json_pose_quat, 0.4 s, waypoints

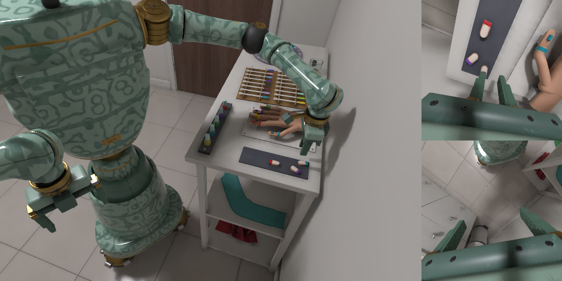R 380 -154 940, 0 0 -100, 0 100 0, 110. L 523 496 866, -1 0 -100, -70 72 0, 25. Base. Camera 800 -72 1486, -56 40 -72, 58 81 0
{"right": {"position": [0.380, -0.154, 0.940], "rotation": [0.000, 0.000, -1.000, 0.001], "gripper": 0.110}, "left": {"position": [0.523, 0.496, 0.866], "rotation": [0.003, 0.375, -0.927, -0.001], "gripper": 0.025}, "base": [0.000, 0.000, 0.000]}

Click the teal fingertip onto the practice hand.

{"right": {"position": [0.380, -0.154, 0.939]}, "left": {"position": [0.542, 0.491, 0.844], "rotation": [-0.001, 0.380, -0.925, -0.006]}}
